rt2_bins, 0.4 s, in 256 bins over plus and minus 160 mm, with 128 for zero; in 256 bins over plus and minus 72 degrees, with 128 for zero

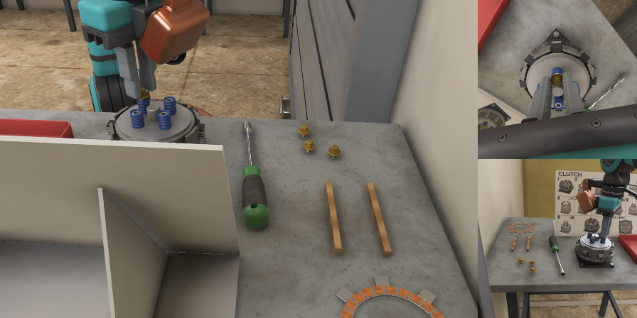R 539 166 118, 0 0 -100, -77 64 0, 17. Camera 1064 284 391, -79 2 -61, 3 100 0

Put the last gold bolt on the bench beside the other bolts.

0 128 128 128 128 128 45 216
